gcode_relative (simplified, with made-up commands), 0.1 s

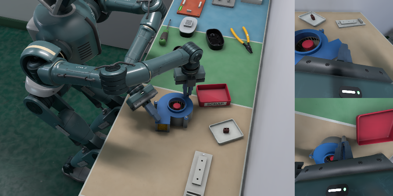R 547 -43 69, 0 0 -100, 91 42 0, 8. L 470 -204 70, 77 -45 -46, -51 -86 0, 0. Base. Camera 688 -933 1062, -22 62 -76, 95 31 -2

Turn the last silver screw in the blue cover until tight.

T1 G91 G1 X0.0 Y0.0 Z0.0 A0.1 B0.0 C-11.3 S5.1
